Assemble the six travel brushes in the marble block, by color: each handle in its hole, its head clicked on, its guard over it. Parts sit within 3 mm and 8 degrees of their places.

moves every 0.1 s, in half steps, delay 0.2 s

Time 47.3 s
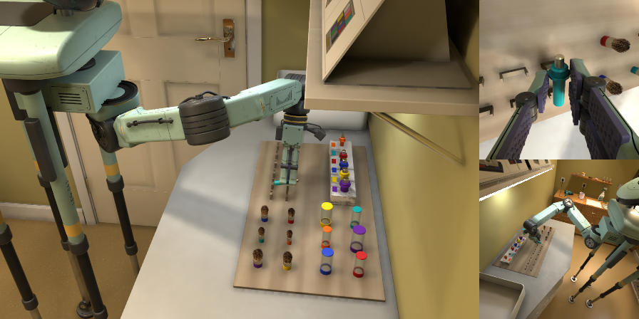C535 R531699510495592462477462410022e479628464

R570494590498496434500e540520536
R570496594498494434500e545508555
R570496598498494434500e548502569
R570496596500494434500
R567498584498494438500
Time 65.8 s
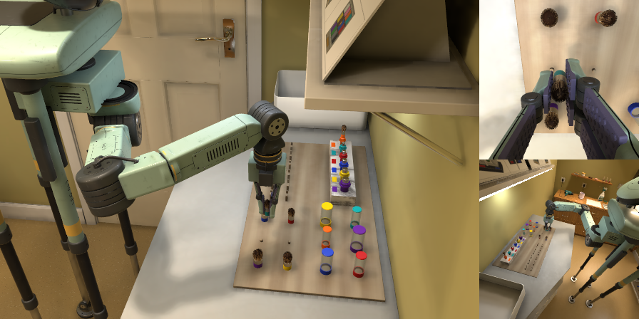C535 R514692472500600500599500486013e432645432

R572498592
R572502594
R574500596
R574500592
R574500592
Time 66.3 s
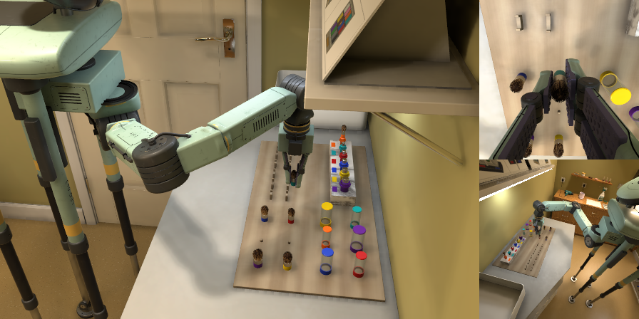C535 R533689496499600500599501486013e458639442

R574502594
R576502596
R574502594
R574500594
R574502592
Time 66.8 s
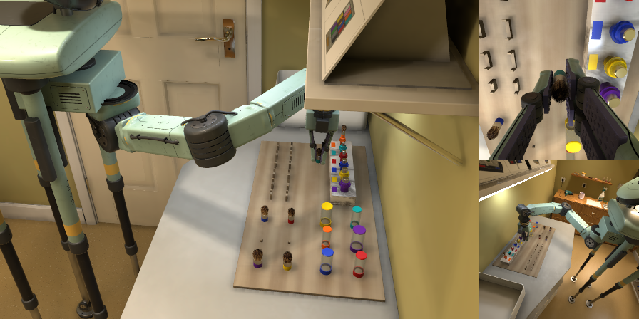C535 R550689518499600500599501486013e482638461

R574502590
R565506578
R552510565500502498500
R535512542
R519510521
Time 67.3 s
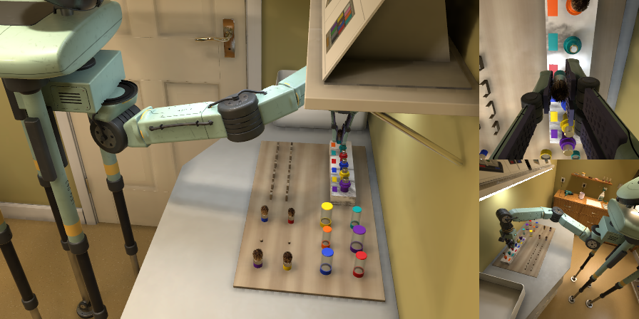C535 R570689544499600500599501486013e498640488

R508506506
hold
hold
hold
hold
R500502500
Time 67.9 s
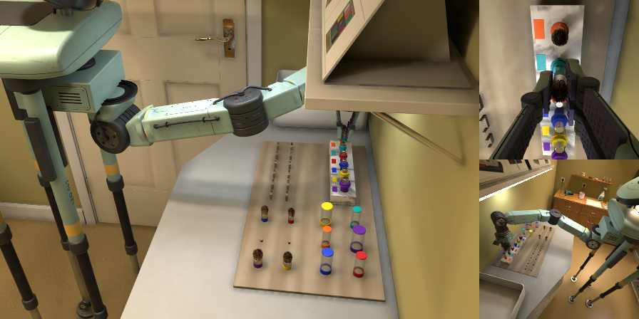C535 R574691549500600500599500485013e501642496

R500506500
R500508500
R500510500
R500510500
R500512500
R500512500
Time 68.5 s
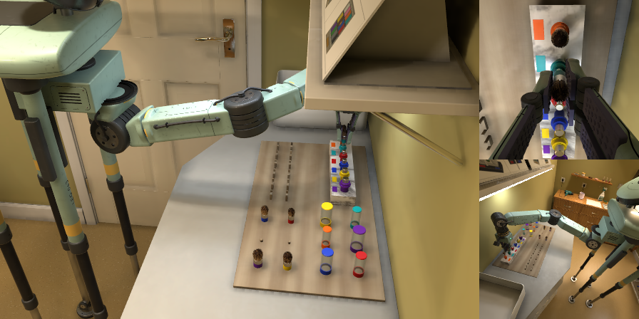C535 R574693549500600500599500485013e501642496

R500514498
R500516498
R500518498
R500520500
R500518500
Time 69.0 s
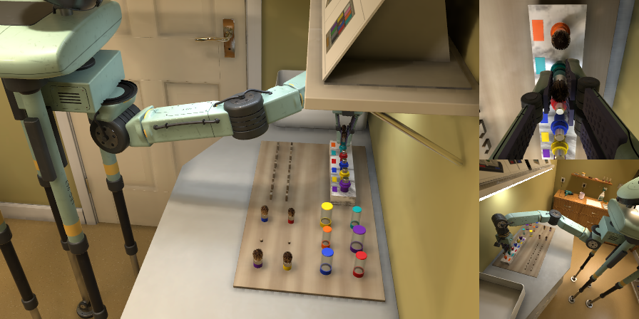C535 R574694549500600500599500485013e501643495

R500520500
R502502500
hold
hold
hold
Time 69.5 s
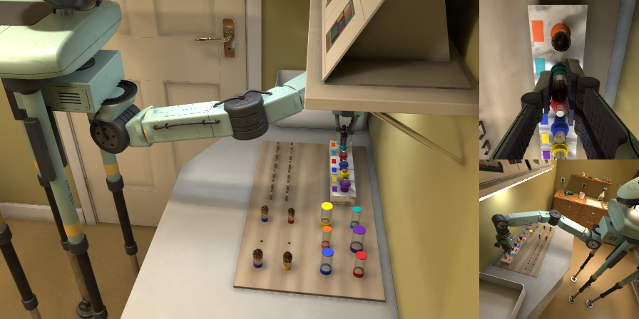C535 R574695549500600500599500485013e502644495

hold
hold
R500502498500500500514
hold
R500502498
hold
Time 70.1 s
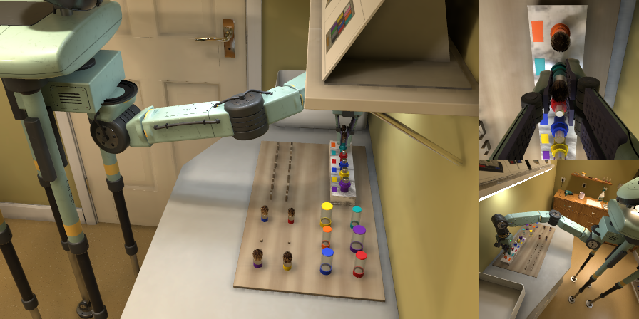C535 R574695549500600500599500485014e502644495

R500498500
R500488500
R500474500
R496454496
R491442489500500500505
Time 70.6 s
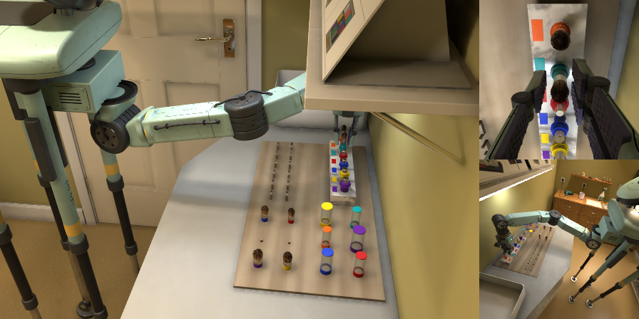C535 R574695548500600500599500485027e501643495

R478446467
R463464444
R447482419
R438494408
R434502402
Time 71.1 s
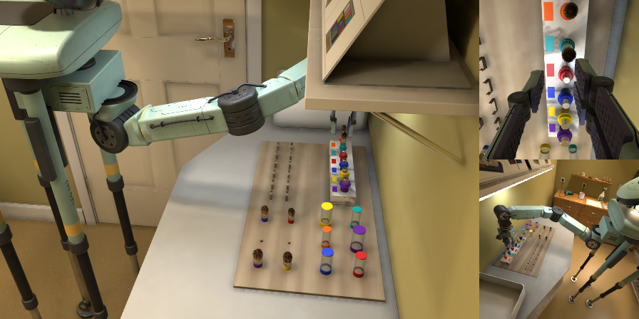C535 R569683542500600500599500485032e498637489

R434508402
R434516404500498502500
R434524402
R434528404
R436528406
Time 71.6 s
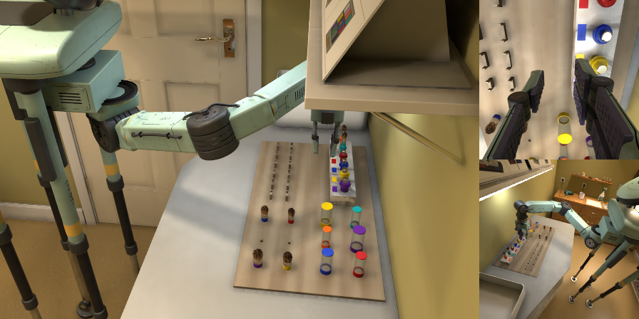C535 R554683519501600500599499485032e481636462

R436528406
R436528408
R445534421
R458540436
R476536461
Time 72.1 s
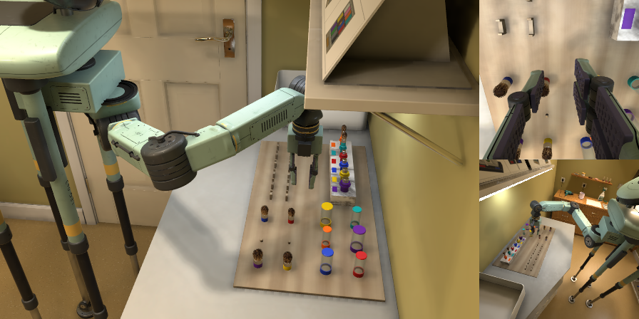C535 R535691491501600500599499486032e460640443

R489528483
R498516496
hold
hold
hold
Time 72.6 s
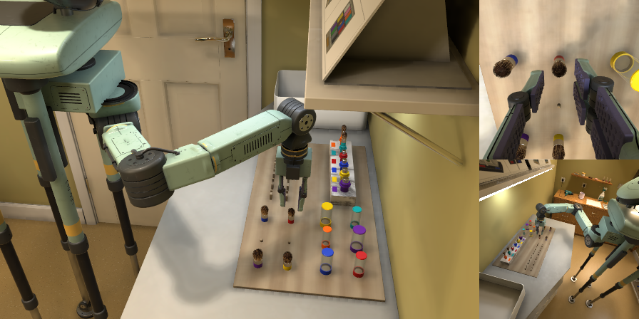C535 R529699482500600500599500486032e451645437

R500514500
R500530500
R500546500
R500554500
R500546500
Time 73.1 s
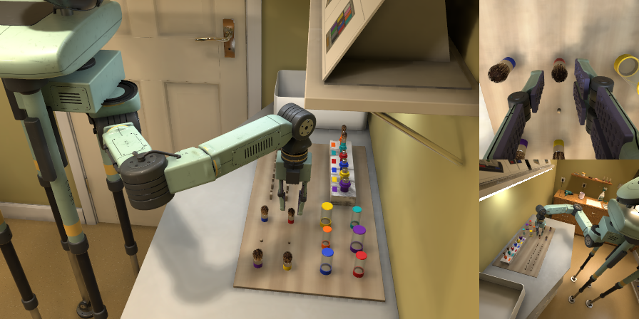C535 R529703482500600500599500486032e451646437

R500528500500500500477
R500512502
R500504502
hold
hold
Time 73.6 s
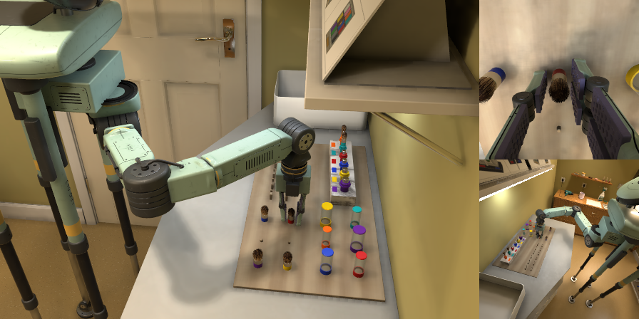C535 R529711482500600500599500486022e452650436

hold
R500498500
R500486500500500500493
R500470500
R502446502
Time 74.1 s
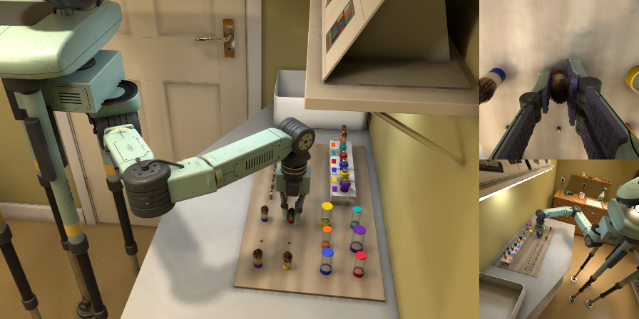C535 R529711482500600500599500486015e452651436

R507428510
R520424527
R537428546
R554448567
R565468584
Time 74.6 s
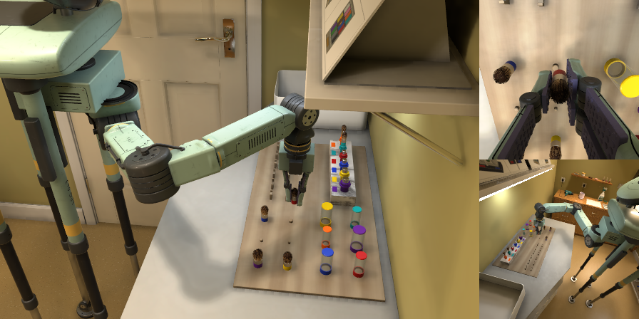C535 R531697485500600500599500486015e454643439

R572488590
R574498594
R576502596
R576502596
R576500596
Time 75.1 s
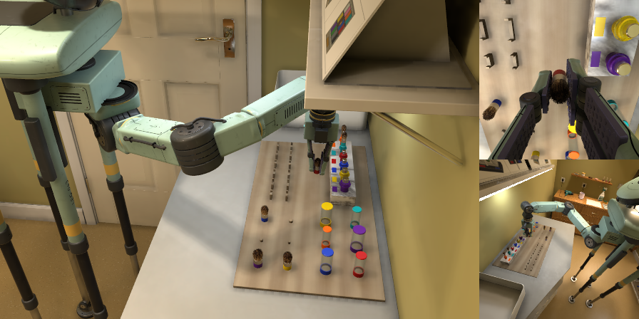C535 R550689509498600500599502486015e475638455

R574502592
R565506582
R554510569
R537512544
R521512523
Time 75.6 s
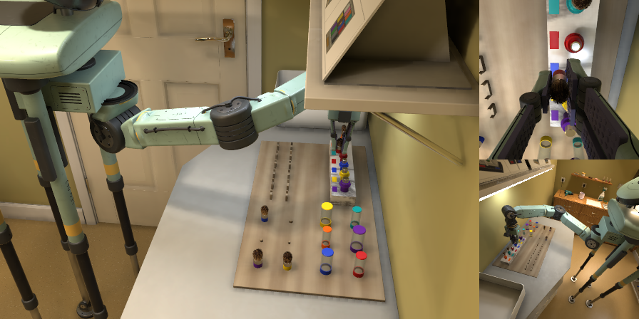C535 R568689533498600500599502486015e494640479

R508506508
R502502502500500498500
hold
hold
hold
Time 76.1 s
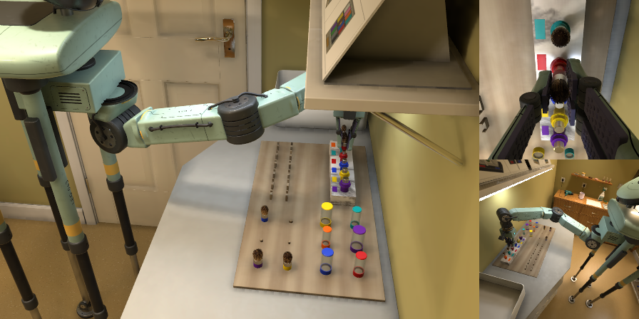C535 R572691537500600500599500486015e498641487

R500504500
R500506500
R500508500500500502500
R500508500
R500510500
R500512500
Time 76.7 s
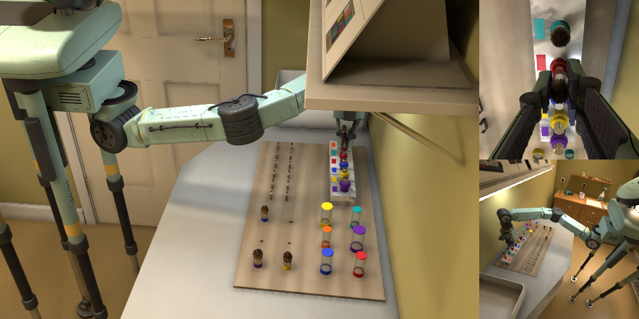C535 R572692537500600500599500486015e498642487

R500512500
R500514500
R500516500
R500520500
R500520498
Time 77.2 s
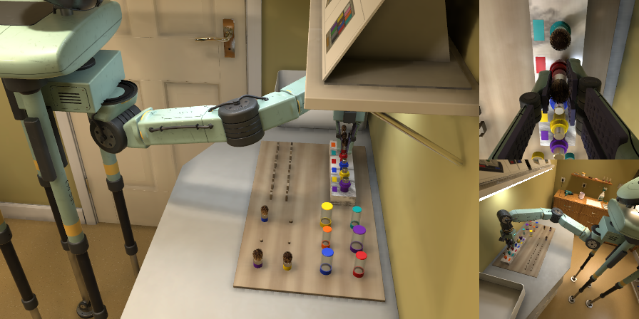C535 R572694538499600500599501486015e498643487

R498518498
R500502500
hold
hold
hold
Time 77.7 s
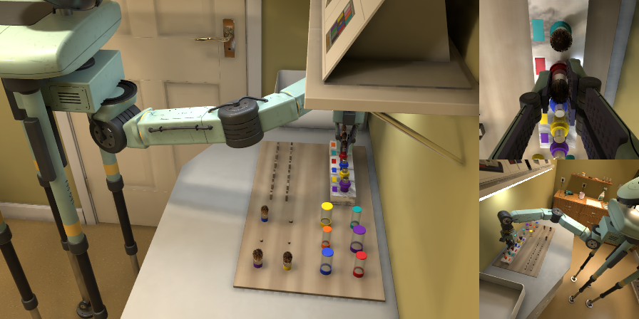C535 R572695537500600500599500486015e498643486

hold
hold
R498502498500500500514
hold
hold
hold
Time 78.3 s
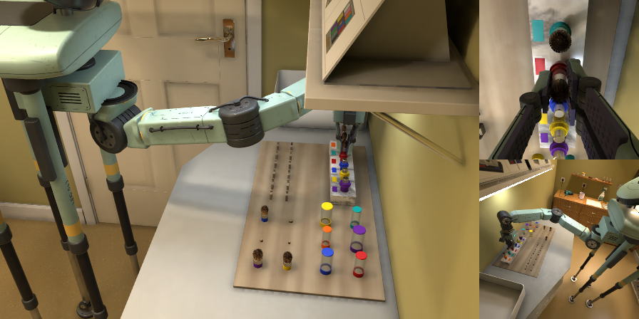C535 R572695538499600500599501486016e498643487

hold
hold
R500492500
R500480500
R498460498
R494442494
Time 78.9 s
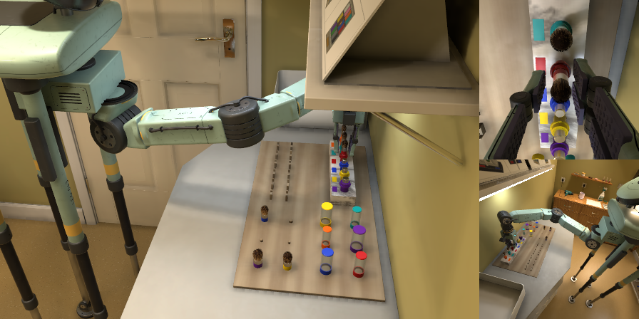C535 R572695537499600500599501486029e498643486

R479436481502500500505
R456442461
R434458444
R422470431
R415486425
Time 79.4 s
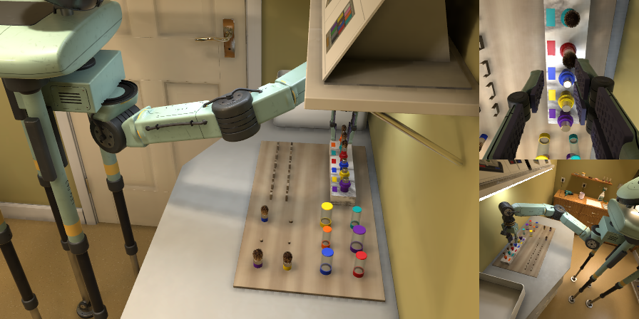C535 R567681533500600501599500486034e494636482

R413506425
R411522425498500502500
R413530425
R415534425
R413538425
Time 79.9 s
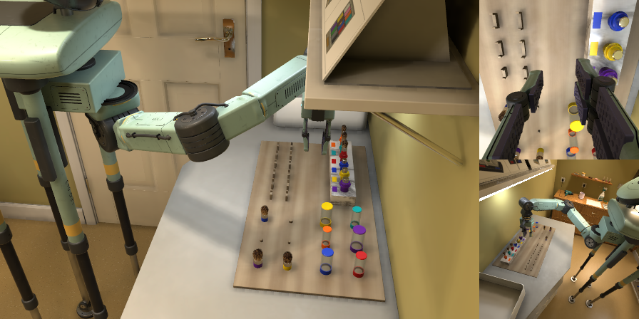C535 R545679514501600500599499486034e476633457

R413538423
R413536425
R422540431
R434544442
R454542461
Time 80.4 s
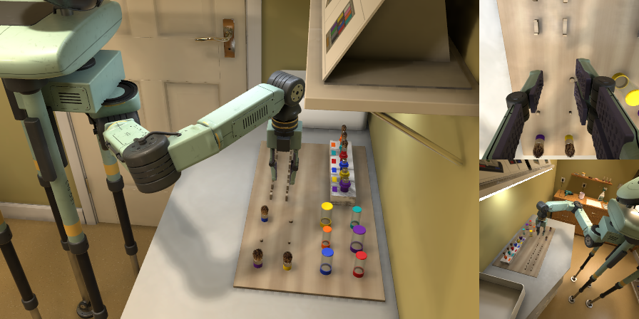C535 R525688496501600500599499486034e451639439

R475534481
R490524493
R500510496500500500500
R500502500
hold
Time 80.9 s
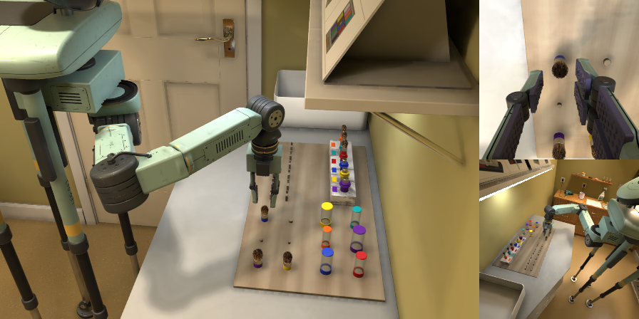C535 R512697485500600500599500486034e438644433

hold
R500514500
R500532500
R500550500
R502554500
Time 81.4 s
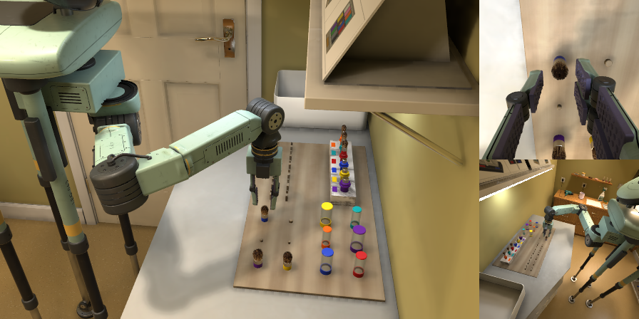C535 R512700485500600500599500486034e438645433

R500546500
R500532500500500500476
R500514500
R500504500
hold
